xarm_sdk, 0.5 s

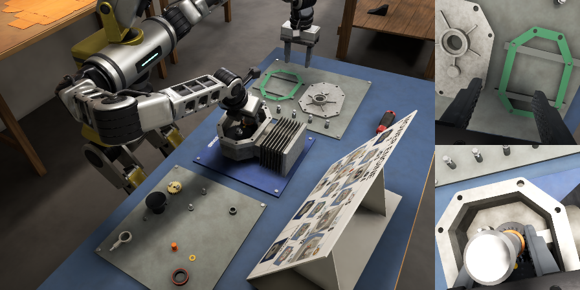R 407 41 916, 3 50 -87, 100 -5 0, 39. L 447 331 955, -1 0 -100, -100 5 1, 60. Base. Camera 770 -687 1577, -40 61 -68, 87 49 -7
right.set_servo_cartesian([407.1, 41.5, 915.9, 179.9, -29.9, 87.1])
right.set_gripper_position(302)
left.set_servo_cartesian([447.0, 330.6, 955.1, 179.7, -0.1, -92.9])
left.set_gripper_position(461)
base.move(0.0, 0.0, 0.0)

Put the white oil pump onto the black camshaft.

right.set_servo_cartesian([407.9, 41.5, 947.7, 179.9, -29.9, 87.1])
left.set_servo_cartesian([446.9, 330.7, 955.4, 179.7, -0.1, -92.9])
